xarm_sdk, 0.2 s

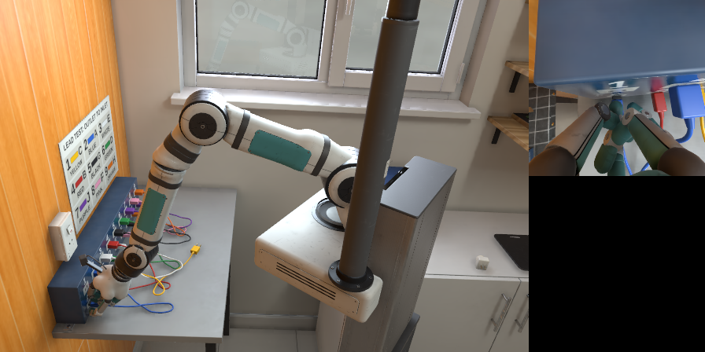R 580 391 43, 52 31 -79, -22 -85 -48, 22, tips 0 23 109, -23 9 81, 15 20 146, 4 -8 128, -24 -8 146. Base. Camera -285 824 944, 51 -71 -48, -80 -60 5
arm.set_servo_cartesian([580.2, 390.6, 43.5, -149.1, -22.1, -27.4])
arm.set_gripper_position(117)
arm.move_thumb(0.0, 23.4, 109.3)
arm.move_index(-22.7, 8.9, 81.0)
arm.move_middle(14.6, 19.6, 146.4)
arm.move_ring(4.1, -7.9, 128.2)
arm.move_little(-23.5, -7.6, 146.5)
base.move(0.0, 0.0, 0.0)

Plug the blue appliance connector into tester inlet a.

arm.set_servo_cartesian([577.7, 388.3, 42.7, -149.6, -21.8, -26.7])
arm.set_gripper_position(153)
arm.move_thumb(0.0, 28.3, 100.2)
arm.move_index(-19.5, 6.9, 93.6)
arm.move_middle(15.2, 20.2, 146.8)
arm.move_ring(8.9, -11.6, 121.9)
arm.move_little(-23.7, -7.5, 146.4)
base.move(0.1, 0.1, 0.0)
